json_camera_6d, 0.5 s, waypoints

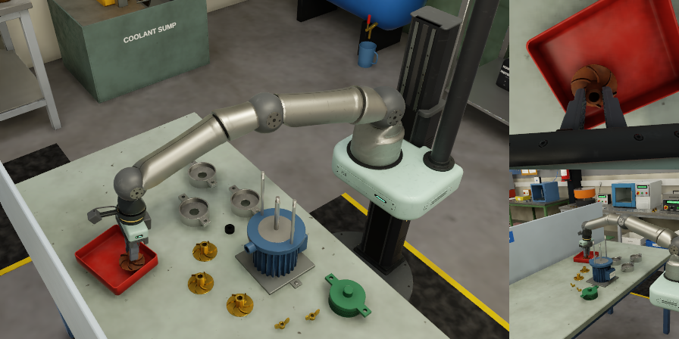R -311 208 1370, -13 79 60, -47 -58 66, 20. Base. Camera 1117, 1 -75 -66
{"arm": {"position": [-0.311, 0.208, 1.370], "rotation": [-0.872, 0.202, -0.446, -0.473, -0.584, 0.660], "gripper": 0.020}, "base": [0.000, 0.000, 0.000]}

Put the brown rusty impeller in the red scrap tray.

{"arm": {"position": [-0.313, 0.217, 1.375], "rotation": [-0.870, 0.205, -0.448, -0.475, -0.589, 0.653], "gripper": 0.000}, "base": [0.000, 0.000, 0.000]}
